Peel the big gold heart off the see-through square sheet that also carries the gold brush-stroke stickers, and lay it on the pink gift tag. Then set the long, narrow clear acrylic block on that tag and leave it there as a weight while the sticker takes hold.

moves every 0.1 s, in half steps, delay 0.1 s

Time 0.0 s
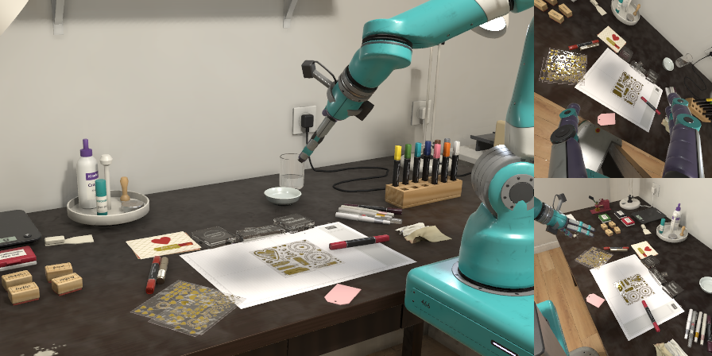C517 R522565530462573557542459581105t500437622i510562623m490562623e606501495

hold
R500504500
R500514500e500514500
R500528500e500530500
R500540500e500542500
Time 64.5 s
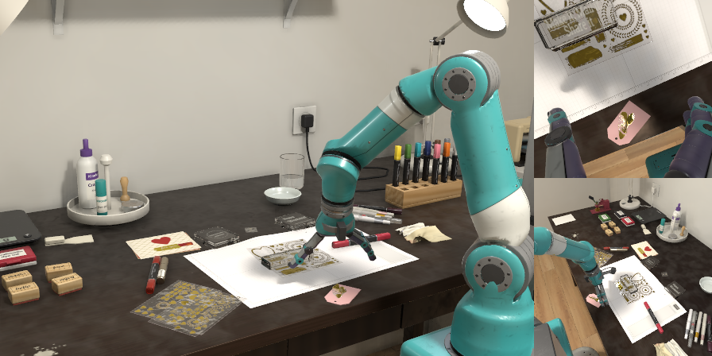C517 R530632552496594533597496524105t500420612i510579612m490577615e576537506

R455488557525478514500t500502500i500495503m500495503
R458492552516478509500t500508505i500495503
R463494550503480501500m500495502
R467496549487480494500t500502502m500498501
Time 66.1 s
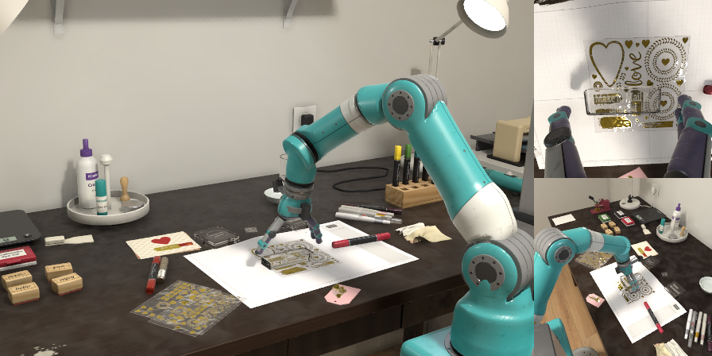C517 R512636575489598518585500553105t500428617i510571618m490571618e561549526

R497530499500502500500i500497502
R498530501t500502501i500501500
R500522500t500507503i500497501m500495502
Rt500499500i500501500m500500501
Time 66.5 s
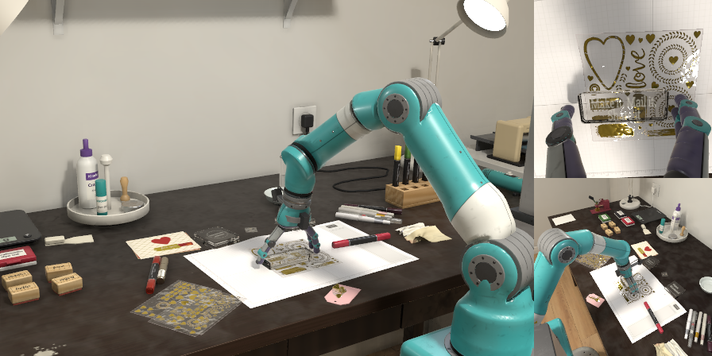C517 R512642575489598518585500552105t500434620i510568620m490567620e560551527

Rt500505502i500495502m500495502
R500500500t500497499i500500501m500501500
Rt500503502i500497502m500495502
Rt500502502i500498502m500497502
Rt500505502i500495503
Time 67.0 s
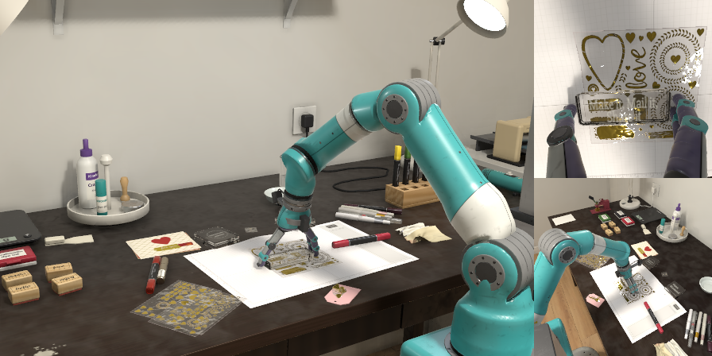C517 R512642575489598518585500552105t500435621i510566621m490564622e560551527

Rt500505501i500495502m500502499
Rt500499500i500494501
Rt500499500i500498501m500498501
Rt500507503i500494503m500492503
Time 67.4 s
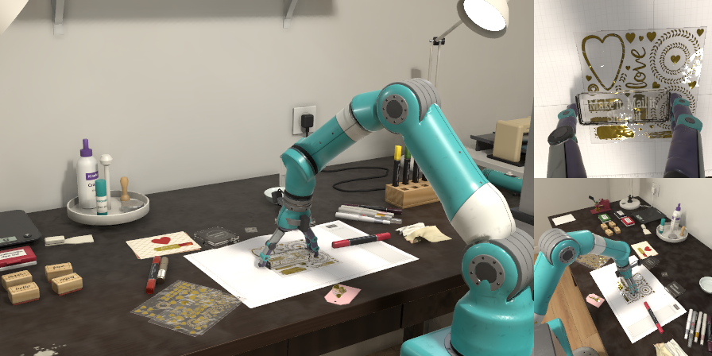C517 R512642575489598518585500552105t500434621i510562623m490565622e560551527

Rt500517505i500490504m500487505
Rt500521506i500486505m500485505
Ri500485504
Rt500519505i500483504m500484505
hold
Rt500520505i500484504
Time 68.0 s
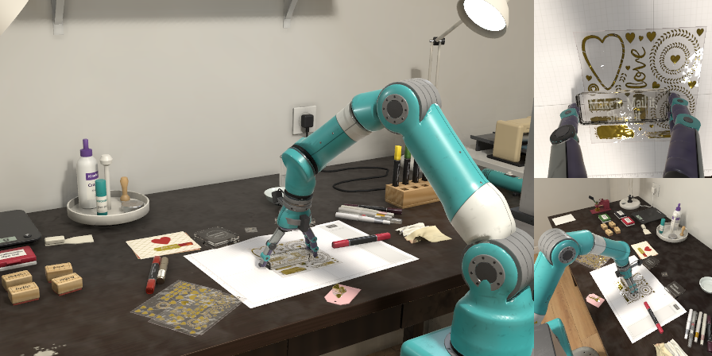C517 R512641575489598518585500552105t500438623i510561623m490562623e560551527

hold
hold
R500478500
R504456494500498500500
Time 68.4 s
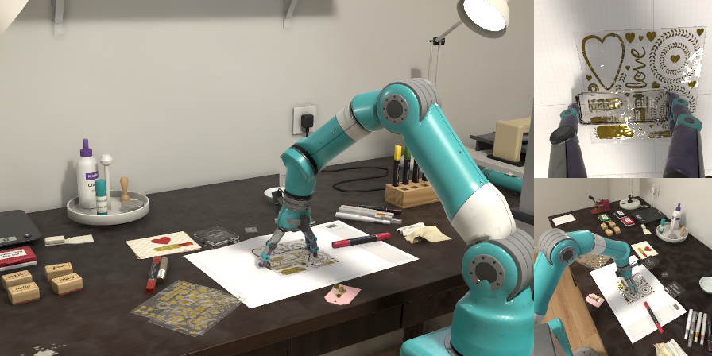C517 R512640575489598518585500552105t500438623i510561623m490562623e560551527

R517450472500488500500
R534458449499478498500
R548474429500468500500
R556490415500464500500
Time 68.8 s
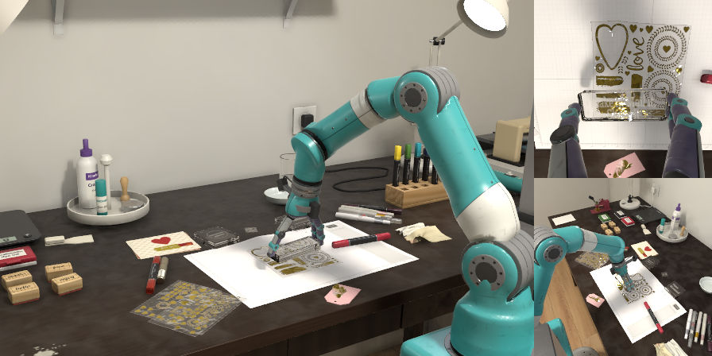C517 R518632565486598517577500564105t500438623i510560624m490561624e569543518

R558498410497462499500
R558500410497460499500
R557500412499462498500
R553504418499466498500
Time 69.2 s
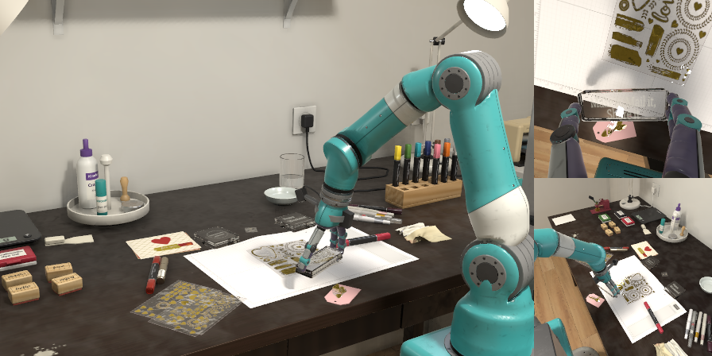C517 R532631545482598512554499584105t500438623i510560624m490561624e581536506

R536512442497476499500
R520520469497484499500
R508514488
R502506495
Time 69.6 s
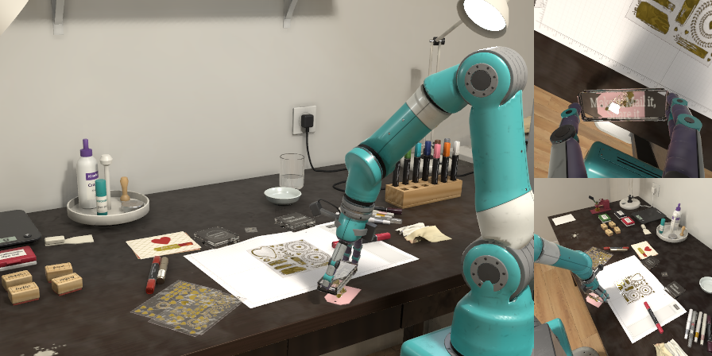C517 R536634539482598510546500589105t500438623i510560624m490561624e585535503

hold
R500500500
hold
R500506500
R500514500
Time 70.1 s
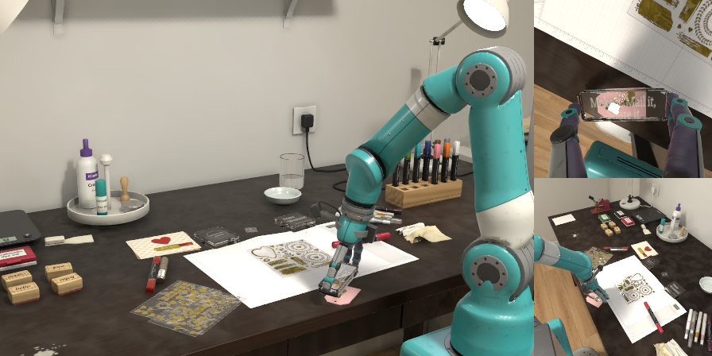C517 R536634538482598509546500589105t500438623i510560624m490561624e585535503

R500518500m500487504
R500516500
R502512499
R506510498
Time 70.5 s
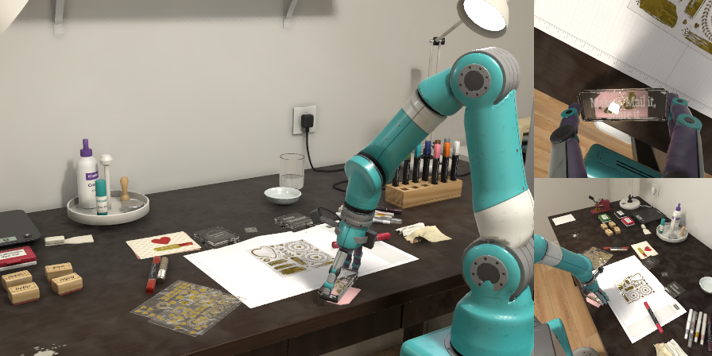C517 R536638538482598509546500589105t500438623i510560624m490561624e583536505

R506508498
R505508496
R503508497
R504508499
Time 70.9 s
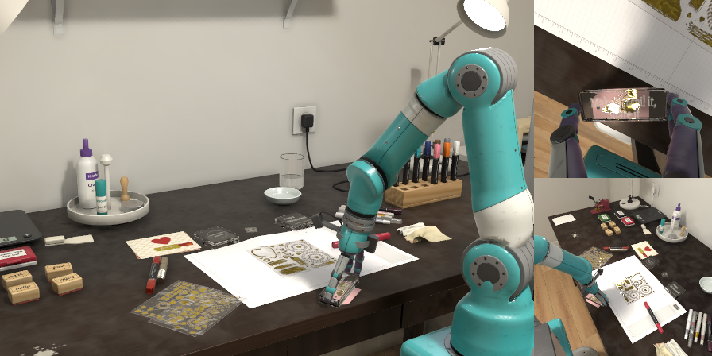C517 R537640538482598509546500589105t500438623i510560624m490561624e582536505

R504510499
R504510499
hold
hold
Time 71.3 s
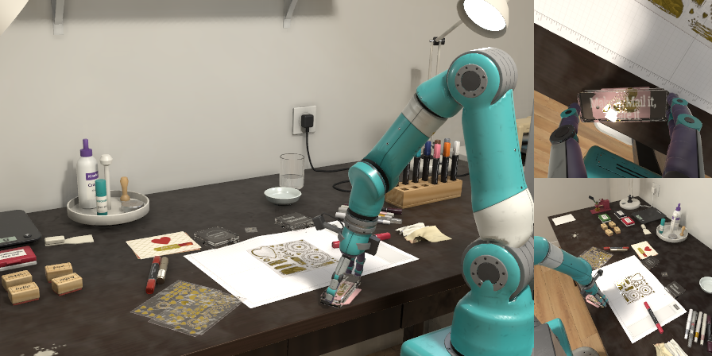C517 R537640538481598509546501589105t500438623i510560624m490561624e582536505

hold
R502506499
R500502500t500515504i500489503m500491503
Rt500505502i500496501m500497501
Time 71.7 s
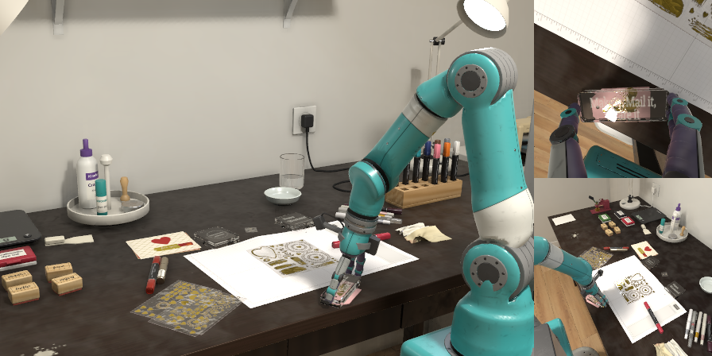C517 R537640538481598509546501589105t500438623i510560624m490561624e582536505

Rt500499500i500501500m500501500
Rt500498499i500502499m500502499
Rt500497499i500503499m500503499
Rt500496498i500504498m500504498
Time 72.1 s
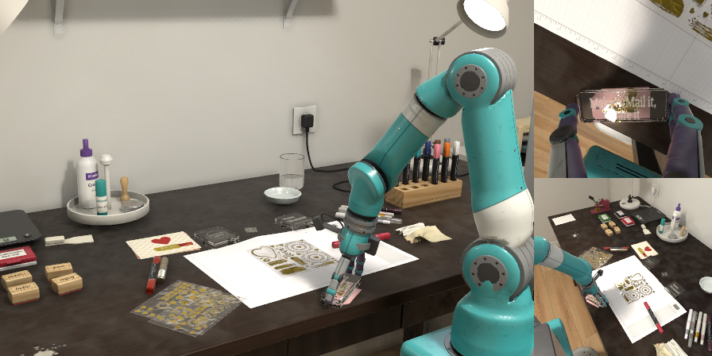C517 R537640538482598509546500589105t500435621i510563623m490564622e582536505

Rt500492495i500508496m500507496
Rt500494496
hold
Rt500499499
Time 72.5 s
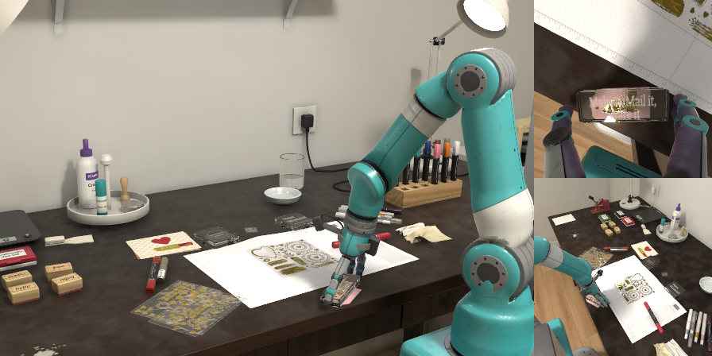C517 R537640538482598509546500589105t500428617i510570619m490570619e582536505

hold
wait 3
R500496500
R500482500
R500464500
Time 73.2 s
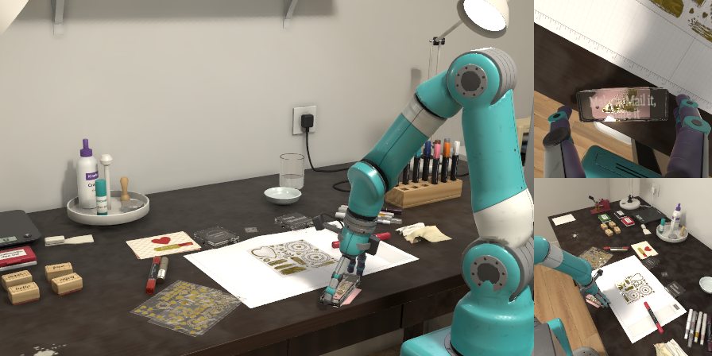C517 R537638538482598509546500589105t500428617i510570619m490571619e583536504

R503442497
R506424493
R517416487
R525418482
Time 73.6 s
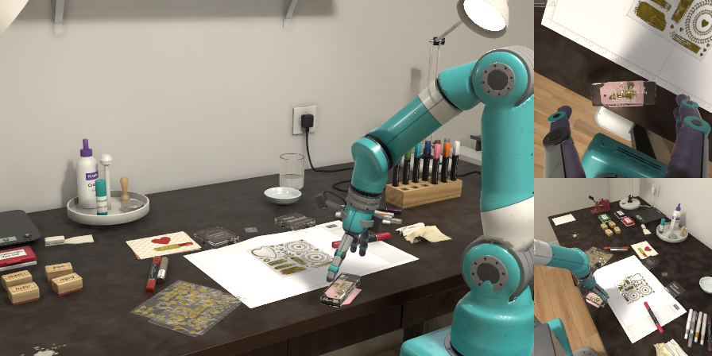C517 R539624536481598510546500589105t500428617i510570619m490571619e593534496

R525430482
R520446484
R512472491
hold
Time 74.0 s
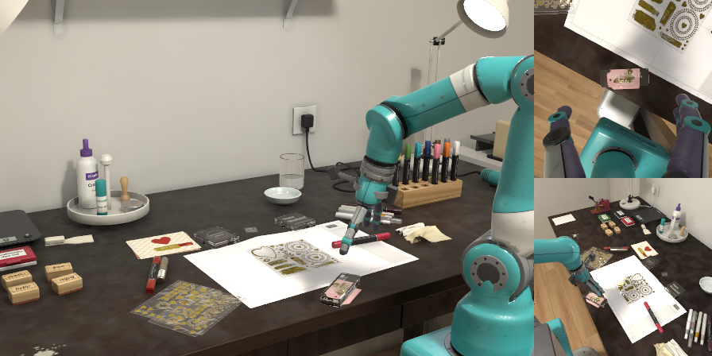C517 R543613533481598510546500589105t500428617i510570619m490571619e602535489

R500500500
hold
hold
hold
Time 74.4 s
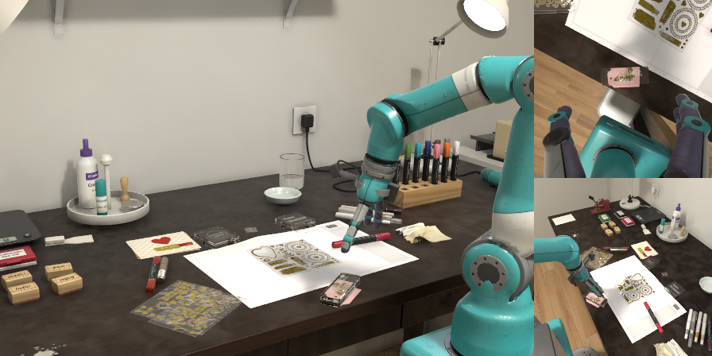C517 R543613533482598509546500589105t500428617i510570619m490571619e602535490

hold
hold
hold
hold
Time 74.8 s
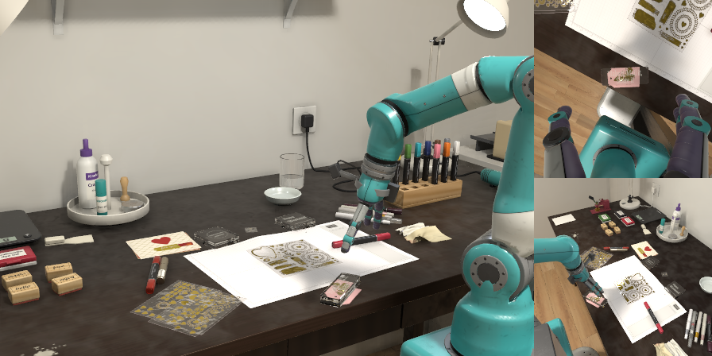C517 R543613533482598509546500589105t500428617i510570619m490571619e602535490

hold
hold
hold
hold
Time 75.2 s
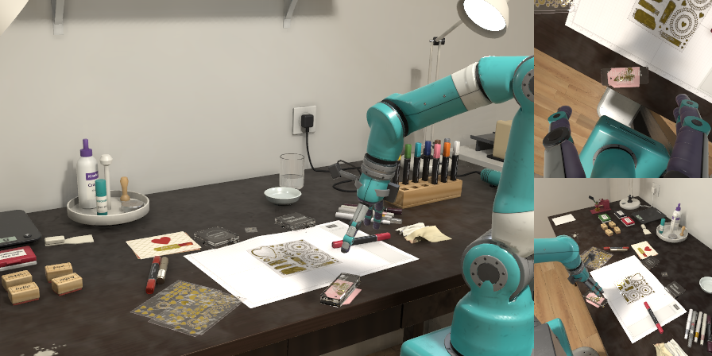C517 R543613533482598509546500589105t500428617i510570619m490571619e602535490

done
